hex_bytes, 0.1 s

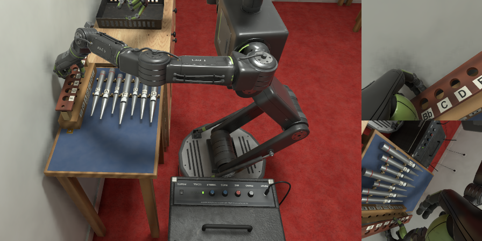R -207 608 1003, -78 51 -36, 60 47 -65, 35, tips 15 22 124, 24 72 125, 6 72 125, -10 40 66, -21 39 59. L -414 786 844, -2 100 6, 100 2 -1, 53, tips 15 -11 124, 24 -79 126, 6 -79 125, -10 -43 57, -22 -42 52. Base. Camera 1717, 1 79 62, 100 -1 0

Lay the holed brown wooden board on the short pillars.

800800800800800800A338008008008008008008008008008008008008008008007FD8038138008008009A6800800800800800800800800800800800800800800800800800800
